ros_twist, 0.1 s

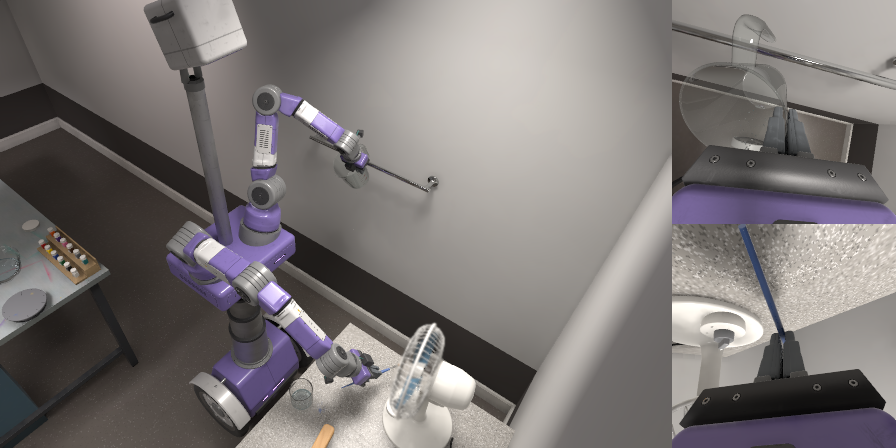R 682 -48 84, 31 58 -75, -88 47 0, 7. L 208 507 324, -7 55 -84, 100 8 -3, 7. Camera 1015 -709 1378, -44 59 -68, 79 62 2

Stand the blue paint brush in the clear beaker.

right_twist: {linear: {x: -0.035, y: -0.043, z: 0.188}, angular: {x: -0.30, y: 0.12, z: 0.02}}
right_gripper: {position: 0.000}
left_twist: {linear: {x: -0.004, y: 0.081, z: -0.118}, angular: {x: 0.08, y: -0.05, z: 0.07}}
left_gripper: {position: 0.000}
